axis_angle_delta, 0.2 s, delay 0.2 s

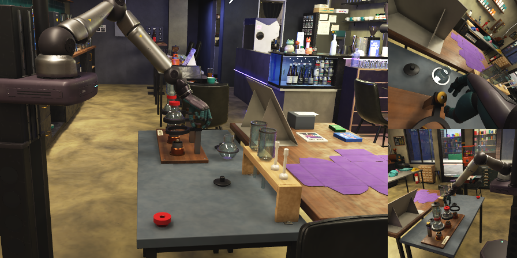R 524 309 151, 0 1 -100, 100 -10 0, 31, tips 15 23 124, 24 70 125, 6 68 124, -10 40 66, -21 40 59. Base. Camera 598 -1229 544, -6 96 -26, 100 7 3

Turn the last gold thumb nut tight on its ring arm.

position: 0.8 4.1 -0.1; rotation: -0.61 0.79 0.03 0.2; gripper: 3.1; thumb: 0.0 0.0 0.0; index: 0.0 -0.1 0.0; middle: 0.1 0.2 0.0; ring: 0.0 0.0 0.0; little: 0.0 0.0 0.0
